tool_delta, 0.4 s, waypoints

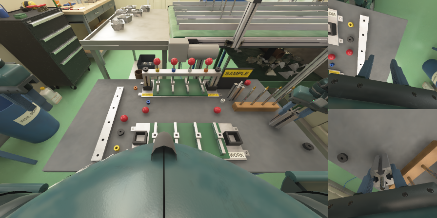R 537 383 273, 0 100 0, -79 0 61, 40. L -370 246 205, 0 100 0, -100 0 0, 41. Base. Head 0 52. Camera 478, 0 78 62, 100 0 0

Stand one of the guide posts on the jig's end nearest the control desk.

R631590461500500452461 L500500500 B500500500
